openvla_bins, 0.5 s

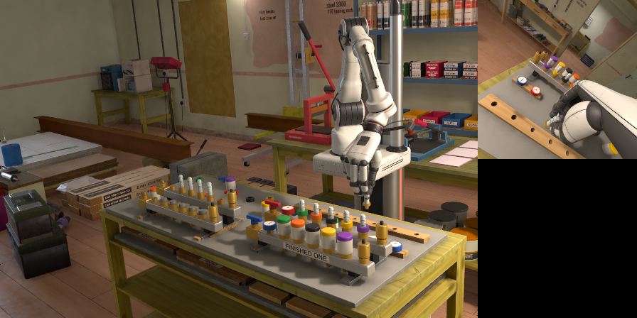R 419 106 1733, 8 96 27, -69 25 -68, 4, tips 21 55 176, 34 84 178, 8 77 177, -14 60 80, -31 59 72. Base. Camera 742, -8 -96 -27

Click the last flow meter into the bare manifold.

42 110 147 131 156 135 0 128 130 127 128 126 126 128 127 127 127 129 127 128 128 128 128 128 128
